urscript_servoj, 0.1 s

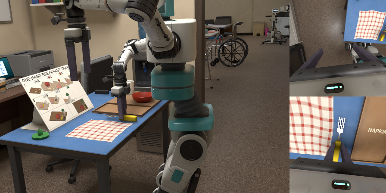R joints 74 33 -102 121 68 -79 105, 321 -100 788, 0 0 -100, -25 -97 0, 24. L joints -6 119 24 113 123 -93 32, 348 366 1109, 0 0 -100, 0 -100 0, 128. Torso joints 362. Base. Camera -89 1482 1331, 17 -95 -26, -98 -17 -4
servoj([1.2972, 0.5743, -1.7864, 2.1033, 1.1849, -1.3850, 1.8394]) # right
rq_move(206) # right
servoj([-0.1038, 2.0782, 0.4190, 1.9723, 2.1488, -1.6203, 0.5525]) # left
rq_move(0) # left
set_torso([0.362])
set_base([0.000, 0.000, 0.0000])

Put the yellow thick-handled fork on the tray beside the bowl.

servoj([1.3210, 0.5817, -1.7626, 2.1264, 1.2190, -1.4089, 1.8428]) # right
rq_move(211) # right
set_base([0.000, 0.000, -0.0002])
